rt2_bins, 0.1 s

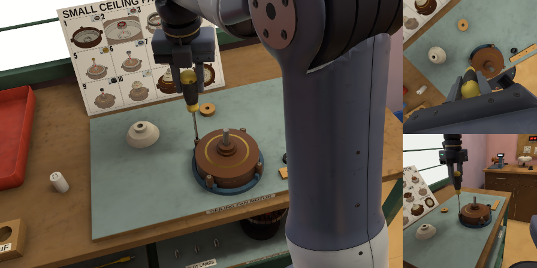R 513 -47 235, 1 -1 -100, -58 -81 0, 33. Base. Camera 22 190 674, 61 -31 -73, -53 -84 -8

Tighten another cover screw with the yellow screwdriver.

0 128 128 128 129 128 83 199 128 128 128
